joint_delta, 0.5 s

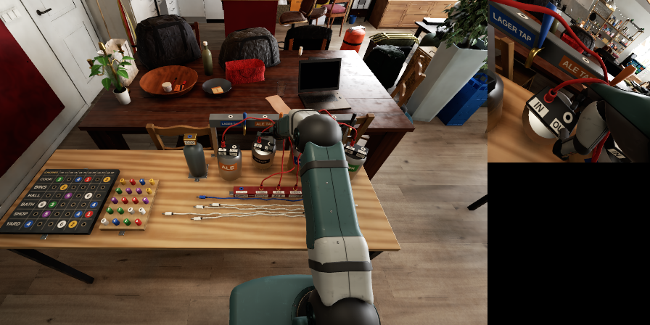R joints -1 59 74 10 13, 771 35 204, 1 14 -99, 99 -16 -2, 27, tips 16 18 107, 16 75 107, 7 44 74. Torso joints 801. Base. Camera 19 172 949, 65 -1 -76, -1 -100 0

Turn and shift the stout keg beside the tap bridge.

R500502500493500519t499485517i499515520m500500500 B500500500
